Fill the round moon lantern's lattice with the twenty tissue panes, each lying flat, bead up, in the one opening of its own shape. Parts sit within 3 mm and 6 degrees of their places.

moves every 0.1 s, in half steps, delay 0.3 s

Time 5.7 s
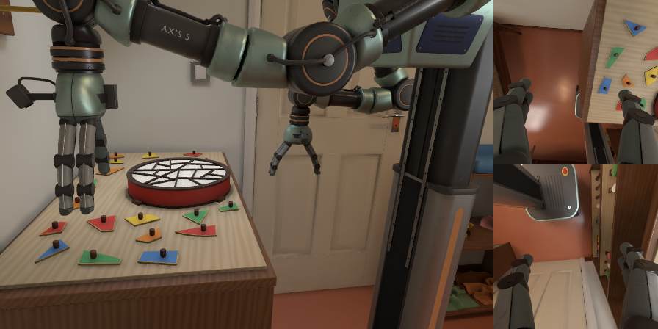C516 R543576498500600500401500487126t500425646i512574647m488574647e621515509 L447539361500600500482500598126t500575645i512426647m488426647e524495375

hold
hold
hold
R504498502
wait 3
Rt500507500i500493500m500493500 L502506500t500492500i500508500m500508500
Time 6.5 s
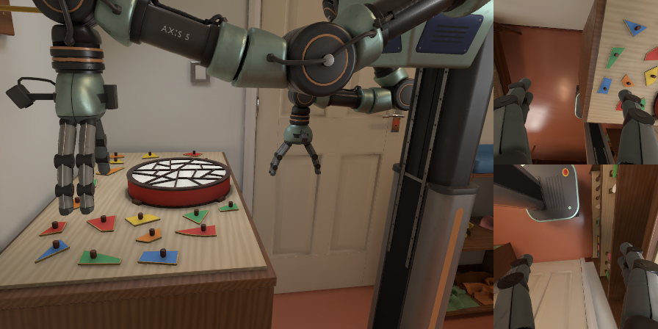C516 R543575498500600500401500487126t500425646i512574647m488574647e622514509 L447539361500600500482500598126t500575645i512426647m488426647e524495375

Rt500512500i500488500m500488500 L502518500500498500500t500488500i500512500m500512500
Rt500511500i500489500m500489500 L504538500t500489500i500511500m500511500
Rt500509499i500490499m500490499 L504554502500496500500t500491500i500511500m500511500
Rt500507500i500489500m500489500 L502568502500496500500t500493500i500511500m500511500
Rt500506500i500489500m500489500 L500570502500496502500t500494500i500511500m500511500
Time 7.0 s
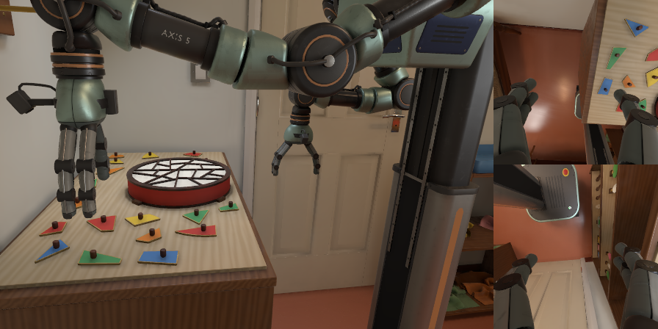C516 R543575498500600500401500487110t500436646i512563647m488563647e622514509 L447543361500600500481500598110t500564646i512437647m488437647e524496375

Rt500506500i500488500m500488500 L502570500500494502500t500494500i500511500m500511500
Rt500507500i500489500m500489500 L504562500t500494500i500511500m500511500
Rt500507500i500489500m500489500 L504546500t500493500i500511500m500511500
Rt500508500i500488500m500488500 L502528502500498500500t500492500i500511500m500511500
Rt500509500i500488500m500488500 Lt500491500i500512500m500512500
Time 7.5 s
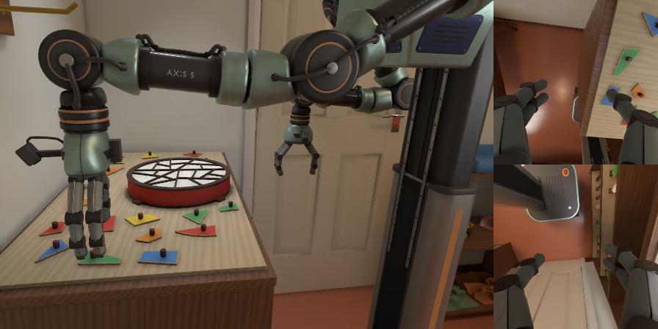C516 R543575498500600500401500487084t500446646i512547647m488547647e622514509 L447561361500600500477500597084t500554646i512453647m488453647e525498376

Rt500509500i500488500m500488500 Lt500491500i500512500m500512500
Rt500509500i500488500m500488500 L502498500t500491500i500512500m500512500
Rt500510500i500488500m500488500 Lt500491500i500513500m500513500
Rt500512500i500494500m500494500 Lt500489500i500506500m500506500
Rt500512500i500495500m500495500 Lt500488500i500506500m500506500
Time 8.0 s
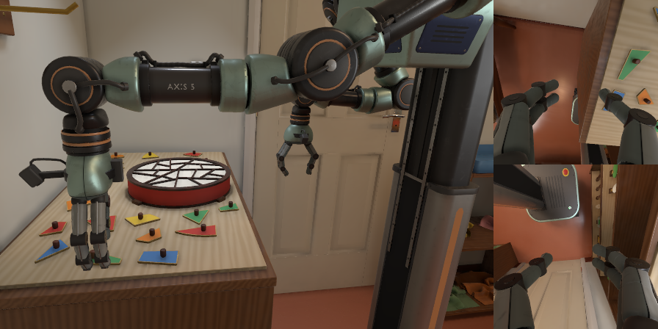C516 R543575498500600500401500487054t500458646i512530647m488530647e622514509 L447565361500600500476500597055t500542646i512470647m488470647e525497376

Rt500513500 Lt500487500
Rt500504499i500495499m500495499 L502494502t500496499i500504499m500504499
Rt500512496i500488497m500488497 L504494502t500487496i500511497m500511497
Rt500504499i500497499m500497499 Lt500495499i500503499m500503499
Rt500513497i500493498m500493498 Lt500487496i500508497m500508497
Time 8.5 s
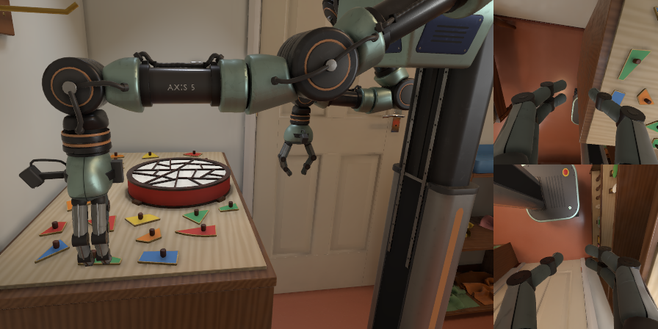C516 R543575498500600500401500487029t500475646i512521647m488521647e622514509 L447564361500600500476500597029t500526646i512479647m488479647e525497375

Rt500498502i500506502m500506502 Lt500502501i500495501m500495501
Lt500503502
B500500497
Ri500503500m500503500 Li500497501m500497501 B501500490
B501500478
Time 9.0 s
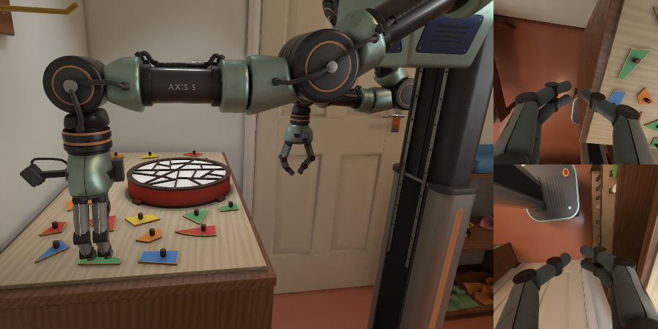C516 R543575498500600500401500487020t500481645i512518646m488518646e622514509 L447564361500600500476500597020t500519644i512483646m488483646e525497376

B502501466
B502501455
B503501444
B503501436
B504501429
